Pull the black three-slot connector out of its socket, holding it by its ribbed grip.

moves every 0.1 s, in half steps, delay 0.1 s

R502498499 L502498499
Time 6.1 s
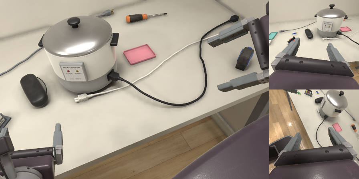C548 R535586337425563520493463592094e579481325 L437607314472529592595522522094e427528273

R494502506500504496500
R482510517497510490494
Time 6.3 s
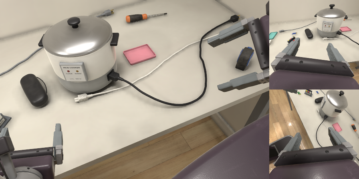C548 R535586337425563520493463593094e579481325 L437607314472529592595522522094e428528273

R470516531496518486500
R459522542498526480490
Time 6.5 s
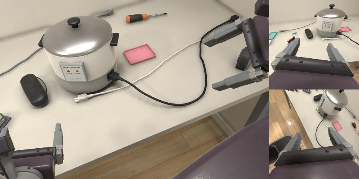C548 R533588340429567522496464593088e576481325 L437607314472529592595522522094e428528273

R455524547500530479500
R453524546501534481496
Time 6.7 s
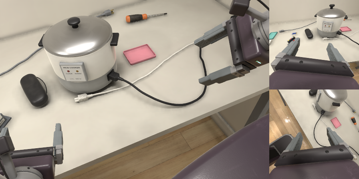C548 R528591345437572528502465594084e569481323 L437607314472529591595522522094e428528273

R454524548503534482500e425512486
R455526547506534483496e425516495
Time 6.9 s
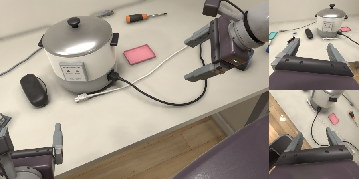C548 R523594350446576536511465593080e561481322 L436607314472529592595522522094e428528273

R454530548504534484500
R452532549503534482496
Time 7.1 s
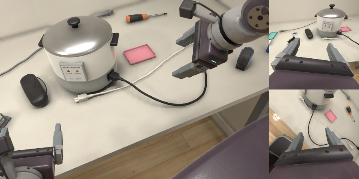C548 R519597356455579543520462590076e553483321 L437607314472529592595522522094e428528273

R446538550499534482500
R441546550492532482496
